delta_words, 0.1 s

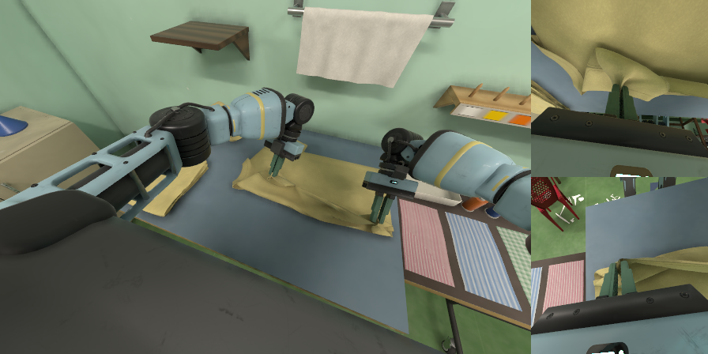R 311 457 217, -22 72 -66, -95 0 31, 8. L 28 453 381, -29 89 -36, 77 -1 -64, 3. Base. Head 20 52. Camera 516, 0 78 62, 100 0 0

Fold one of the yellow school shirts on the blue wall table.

R left 1 down 4 near 4 tipnear 1 close 1 L left 2 down 5 near 5 tipnear 1 tipleft 1 close 1 B500500500 E500499
